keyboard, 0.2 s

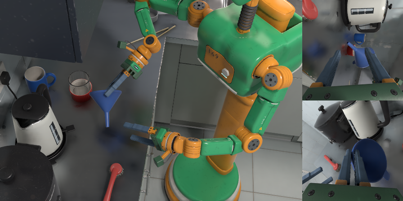R -104 1066 854, -65 46 -60, -30 57 76, 7. L -19 1116 727, -84 32 44, -32 -94 7, 60. Camera 2071, 3 79 61, 100 -4 0

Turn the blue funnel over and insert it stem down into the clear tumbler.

R> a7 r7 w2 i7 j3 x7 L> d1 s1
